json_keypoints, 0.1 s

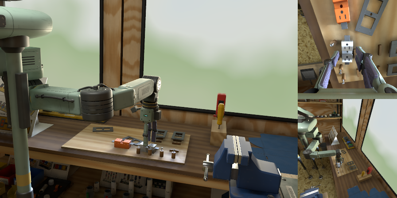R 571 -334 61, 0 0 -100, 99 15 0, 47. Base. Camera -422 -911 529, 84 49 -24, 52 -86 4
{"arm": {"points": [571.2, -334.4, 181.2, 537.8, -339.4, 61.2, 604.6, -329.5, 61.2]}, "base": [0.0, 0.0, 0.000]}

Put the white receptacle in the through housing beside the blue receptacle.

{"arm": {"points": [571.0, -334.2, 172.2, 537.8, -339.4, 52.1, 604.6, -329.5, 52.2]}, "base": [-0.1, 0.1, 0.000]}
